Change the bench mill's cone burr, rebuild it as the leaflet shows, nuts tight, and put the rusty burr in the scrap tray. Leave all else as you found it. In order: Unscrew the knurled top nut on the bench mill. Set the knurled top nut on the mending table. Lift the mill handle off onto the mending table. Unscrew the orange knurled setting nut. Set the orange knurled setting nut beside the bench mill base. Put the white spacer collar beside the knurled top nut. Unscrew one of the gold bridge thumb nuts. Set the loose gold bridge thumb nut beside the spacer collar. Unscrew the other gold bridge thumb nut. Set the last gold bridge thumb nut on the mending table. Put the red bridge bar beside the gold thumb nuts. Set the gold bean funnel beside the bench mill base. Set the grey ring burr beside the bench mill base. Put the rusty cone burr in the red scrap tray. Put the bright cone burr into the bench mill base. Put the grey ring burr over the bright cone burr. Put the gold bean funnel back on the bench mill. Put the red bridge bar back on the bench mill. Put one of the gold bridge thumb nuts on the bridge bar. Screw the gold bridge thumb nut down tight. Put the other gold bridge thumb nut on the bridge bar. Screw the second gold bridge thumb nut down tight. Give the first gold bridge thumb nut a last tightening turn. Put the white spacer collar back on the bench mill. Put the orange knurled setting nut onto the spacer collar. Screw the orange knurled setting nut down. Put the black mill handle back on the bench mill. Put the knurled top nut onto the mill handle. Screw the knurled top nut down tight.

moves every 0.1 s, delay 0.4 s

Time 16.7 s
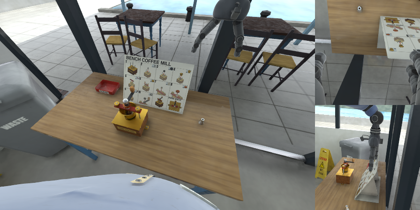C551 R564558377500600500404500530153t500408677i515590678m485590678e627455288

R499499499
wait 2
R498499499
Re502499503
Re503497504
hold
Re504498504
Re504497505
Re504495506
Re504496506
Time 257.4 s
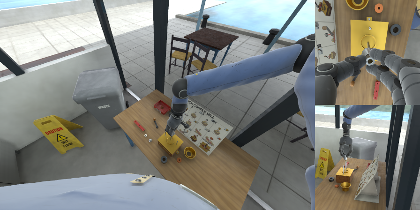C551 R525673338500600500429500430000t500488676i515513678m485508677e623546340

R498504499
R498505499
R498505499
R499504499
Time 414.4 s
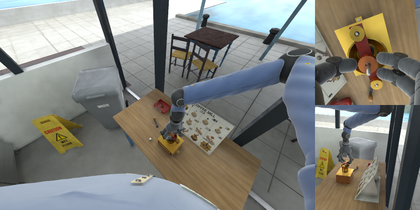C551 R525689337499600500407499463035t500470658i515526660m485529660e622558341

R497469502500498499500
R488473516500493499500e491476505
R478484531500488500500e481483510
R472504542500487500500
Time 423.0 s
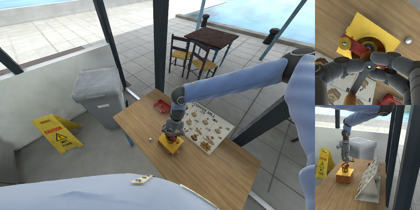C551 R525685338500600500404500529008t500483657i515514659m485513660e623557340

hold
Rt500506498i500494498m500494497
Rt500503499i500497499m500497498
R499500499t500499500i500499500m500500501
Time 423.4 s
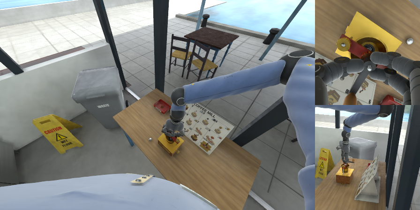C551 R525687338500600500404500529008t500484657i515514659m485513659e623559340

R499499499t500498500i500501500m500501500
Rt500497500i500503500m500503500
R499498499t500497500i500504500m500504500
R498497499t500493500i500508500m500509500
R498493499t500495501i500508500m500510500
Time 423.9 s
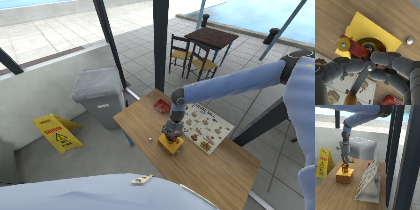C551 R525687338500600500404500529009t500482658i515515660m485514660e623559340

R498488499i500505500m500506500
R499479499m500502500e504483499
R496471500500497500500m500499500e501476500
R485467503500484500500e490473505
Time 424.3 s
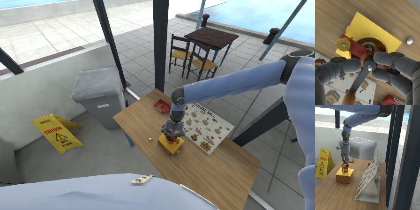C551 R525687338500600500404500529021t500477658i515521660m485520660e623559340

R471468506500470500500e476473512
R455480509500462499500e459483519
R445491512500461500500e449491522
R444511511500463500500
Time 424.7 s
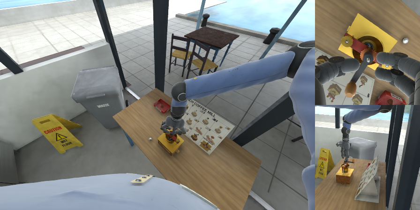C551 R524677338500600501403500525027t500475658i515524660m485524660e623553340

R449523512500467500500
R458540508500472500500
R467547506501476501500
R475554504501481501500e471536506
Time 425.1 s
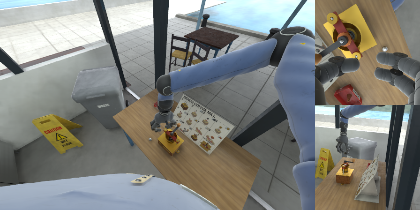C551 R506671342500600500404500472026t500475659i515524660m485523660e607545348

R482557503501487501500e476537504
R487556502501493501500e483539501
R492552500
R496542500
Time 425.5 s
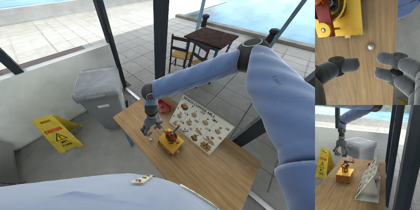C551 R490689346500600499422500437026t500475659i515524660m485523660e588555354

R498536498
R500525499
R500516499
R500508500
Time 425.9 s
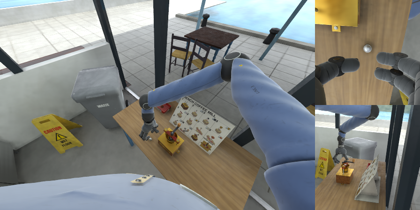C551 R485709347500600499429499430026t500475659i515524660m485523660e578568355

hold
hold
hold
R499510500
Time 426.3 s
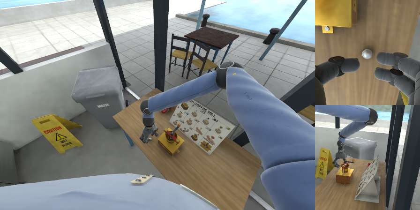C551 R485719347500600499429499430026t500475659i515524660m485523660e577577354

R499521500
R499526500
R499523501
R499518500
R500512499
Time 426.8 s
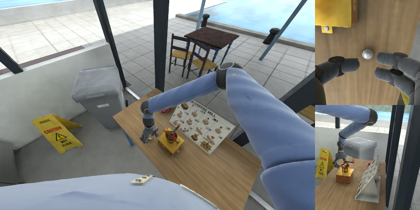C551 R485720347500600500428499430026t500475659i515524660m485523660e577579354

R500505499
hold
hold
Rt500504500i500496500m500496500
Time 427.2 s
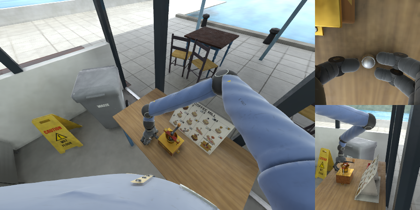C551 R485730347500600499428499430026t500475659i515524660m485523660e576587353

Rt500505500i500495500
Ri500495500m500495500
Rt500503500i500495500m500495500
Rt500503500i500495500m500495500
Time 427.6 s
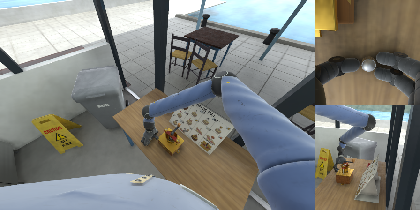C551 R485732347500600500428499430026t500475659i515524660m485523660e576588352

Rt500503500i500495500m500495500
Rt500499500i500499500m500500501
Rt500501498i500498499m500499499
Rt500504497i500496498m500497498
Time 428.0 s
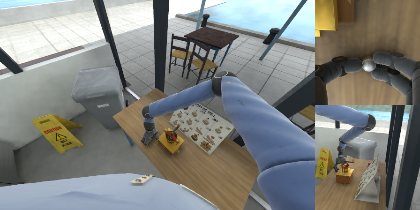C551 R485732347500600500428499430015t500480659i515518660m485517660e576588352

Rt500507496i500495497m500495497
Rt500506497
Rt500506498i500494498m500494498
Ri500494497
hold
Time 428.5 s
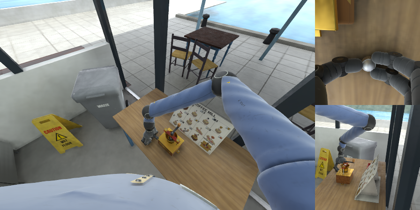C551 R485732347500600500428499430012t500481658i515516660m485516660e576588352

Rm500494497
R499498499
R499493499e498493502
R499485500
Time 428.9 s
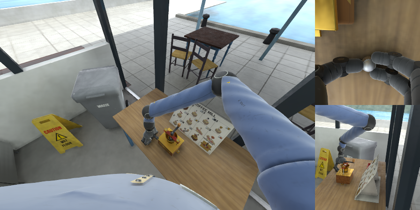C551 R485732347499600500428499430011t500482658i515516660m485515660e576588352

R499475500
R499466499
R501456499500501499500
R502448499500503499500e509464505
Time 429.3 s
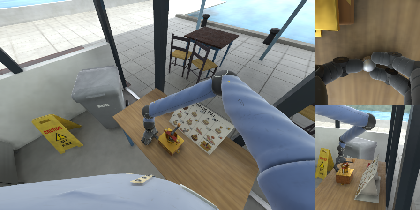C551 R485730347500600500428499430011t500482658i515516660m485515660e576587353

R505441498500506500500e514459503
R509437497499509500500e519458501
R515437497499511499500e525458498
R520439495499512499500e528460495
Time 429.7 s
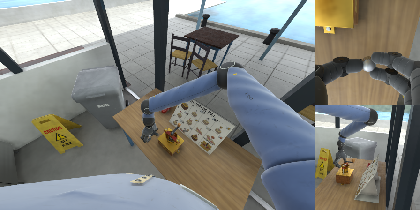C551 R485715347500600500428500431011t500482658i515516660m485515660e578577354

R527441493499514499500e535460492
R534449490499516499500
R544458489499518499500
R551467488499521500500e557477477
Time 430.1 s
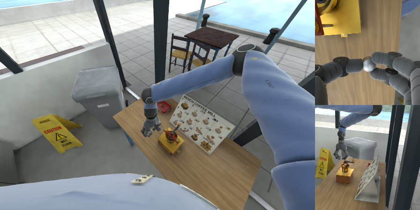C551 R490691346499600501419500441011t500482658i515516660m485515660e586561355

R554484487499524500500e558489474
R550501487499524499500e551502475
R535515491499516499500e534513483
R518524495e518519491
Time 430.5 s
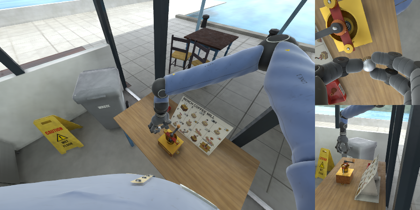C551 R507674342500600500407500462011t500482658i515516660m485515660e603550350

R505523498
R500518498
R499505500
hold
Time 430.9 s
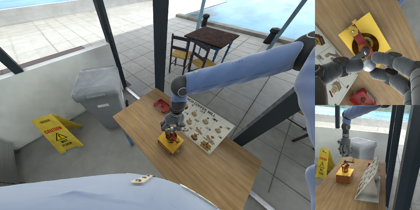C551 R524672338499600500401499489011t500482658i515516660m485515660e622545341

hold
R499499499
hold
R498500499
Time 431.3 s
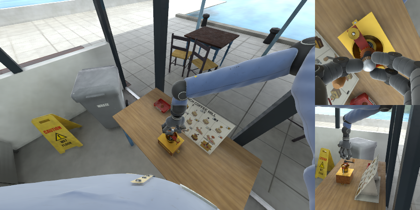C551 R525676338500600500401500489011t500482658i515516660m485515660e623549340

R499501499
R499502499t500505499i500493496m500493496
R499503499
R499504499
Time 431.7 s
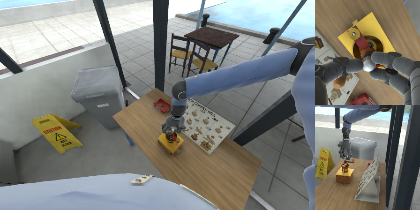C551 R525676338500600500401500489011t500482658i515516660m485515660e623549341

R499505499
R499505499
R499506499
hold
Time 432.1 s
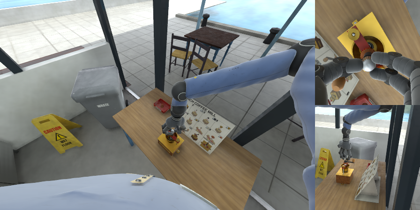C551 R525678338500600500401500489011t500482658i515515660m485515660e623550341

hold
R500500499500521500500
R500500498500541500500e505509497
R499500498499550499500
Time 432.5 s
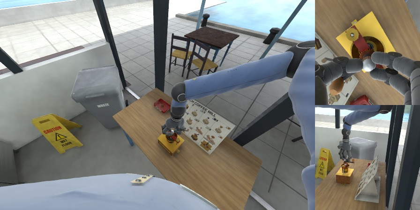C551 R525680338500600500401500489011t500481659i515515660m485515659e623552341

R499499498499550499500
R499499498499550500500e505510497
R499499498500550500500
R499499499499550500500
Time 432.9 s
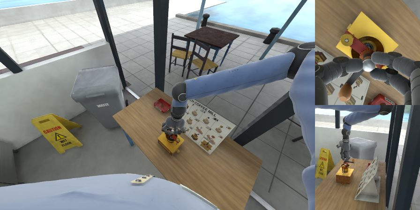C551 R525678338499600500403499525012t500481659i515515660m485515659e624551340

R498499499499547500500e503508497
R498499499500530499500
R499499499500512499500
R499499499
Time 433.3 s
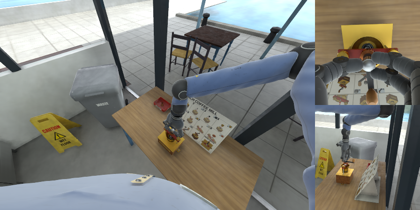C551 R525675337500600500444499583012t500482659i515516660m485516660e625552340

hold
Rt500505498i500495498m500495498
R499499499500499500500t500502499i500498499m500498499e502495499
R499499499500498500500t500499500i500501500m500501500e500489500
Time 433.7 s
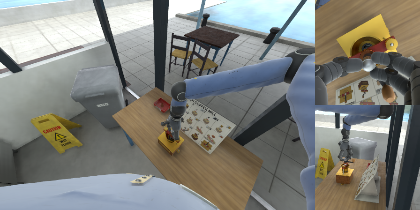C551 R525677337500600500478500598012t500481659i515515660m485515660e625557340

Rt500498500i500502500m500502500e498486501
R499500500500496500500t500496500i500503500m500504500e498487501
R499499500500485500500t500495500i500504500m500505500e500490501
R499499499500472500500t500495500i500506500m500506500
R500498499500465500500t500498499
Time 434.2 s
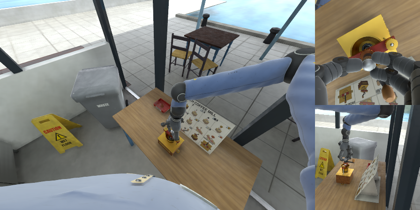C551 R525680337500600500477500597013t500481659i515516660m485516660e624557340

R501497501501466500500e502492499
R505500506500479500500
R508499514500492500500
R499500521
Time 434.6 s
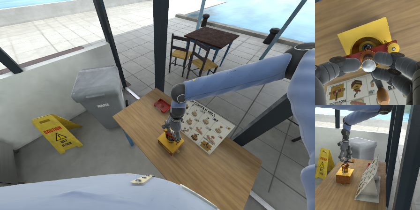C551 R525680337500600500457500590023t500476659i515520660m485521660e623553341

R488499522
R488499505
R496498485e501500499
R494499475e499501500
